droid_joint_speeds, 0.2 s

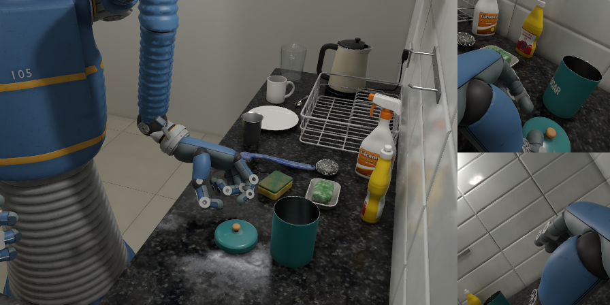R joints 106 42 36 97 78 -47 -99, 703 -84 261, -9 97 -23, 92 17 34, 154, tips 26 -17 196, 37 167 199, 7 168 200, -22 168 194. L joints 117 5 2 127 35 71 67, 643 416 66, 77 -6 -64, -8 -100 0, 18, tips 30 -44 176, 31 -108 179, 11 -70 120, -19 -65 106. Torso joints 325. Camera 1429 29 780, -76 37 -53, 42 91 2

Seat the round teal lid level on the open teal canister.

[0.00, 0.00, 0.00, 0.00, 0.00, 0.00, 0.00, 0.00, 0.000, 0.000, 0.000, 0.000, 0.000, 0.000, 0.000, 0.000, 0.000, 0.000, 0.000, 0.000, -0.07, -0.01, 0.02, -0.21, 0.04, -0.11, -0.09, 0.90, 0.000, 0.003, 0.004, 0.000, 0.003, 0.000, 0.000, -0.005, -0.001, 0.005, -0.002, 0.000, 0.000]
